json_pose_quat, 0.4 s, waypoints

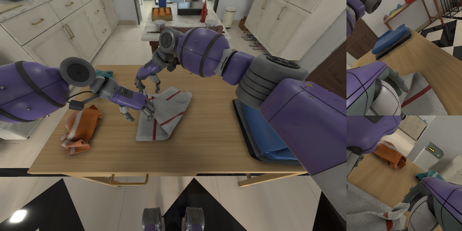R 585 105 843, 0 0 -100, 2 100 0, 47, tips 15 16 124, 21 79 126, 4 78 125, -12 78 122. L 435 124 842, 0 -3 -100, -3 100 -3, 47, tips 15 -16 124, 21 -78 125, 4 -78 126, -13 -78 122. Base. Head 0 54. Camera 182 0 1215, 58 0 -81, 0 -100 0
{"right": {"position": [0.585, 0.105, 0.843], "rotation": [0.000, -0.012, -1.000, 0.001], "gripper": 0.047, "thumb": [0.015, 0.016, 0.124], "index": [0.021, 0.079, 0.126], "middle": [0.004, 0.078, 0.125], "ring": [-0.012, 0.078, 0.122]}, "left": {"position": [0.435, 0.124, 0.842], "rotation": [0.000, 0.016, -1.000, 0.015], "gripper": 0.047, "thumb": [0.015, -0.016, 0.124], "index": [0.021, -0.078, 0.125], "middle": [0.004, -0.078, 0.126], "ring": [-0.013, -0.078, 0.122]}, "base": [0.000, 0.000, 0.000], "head": [0.000, 0.951]}

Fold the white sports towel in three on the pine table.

{"right": {"position": [0.588, 0.124, 0.837], "rotation": [0.001, 0.001, -1.000, 0.002], "index": [0.021, 0.078, 0.126], "middle": [0.004, 0.077, 0.126], "ring": [-0.013, 0.078, 0.122]}, "left": {"position": [0.435, 0.125, 0.839], "rotation": [0.001, 0.002, -1.000, 0.016], "ring": [-0.012, -0.077, 0.122]}}
